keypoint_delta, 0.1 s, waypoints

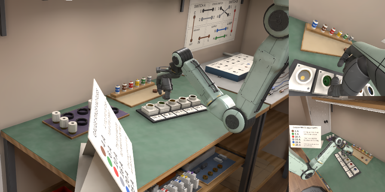R 138 657 1594, 0 100 0, -29 0 96, 20, tips 22 29 129, 23 84 131, 8 52 90, -13 49 79. Base. Camera 723, 3 38 92, 100 -8 0

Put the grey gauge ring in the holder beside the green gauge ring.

R501495573502500494500500503t500499500i500500500m500500500r500500499 B500500500
